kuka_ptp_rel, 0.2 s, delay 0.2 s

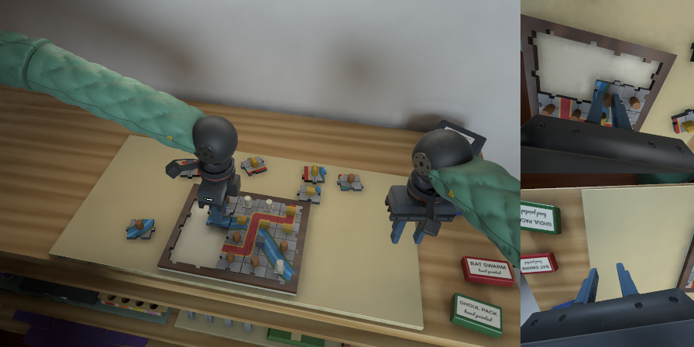R joints 126 77 -121 120 -82 90 25, 615 -472 96, 0 0 -100, -26 96 0, 34. L joints 108 21 -106 115 -79 75 4, 606 -88 47, 0 0 -100, 100 6 0, 16. Torso joints 502. Camera 77 -316 733, 69 18 -70, 27 -96 2

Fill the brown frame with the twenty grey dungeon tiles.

L: PTP_REL {A1 -0.09, A2 0.03, A3 -0.10, A4 0.06, A5 -0.15, A6 -0.05, A7 -0.76}
L: GRIP(0.1)
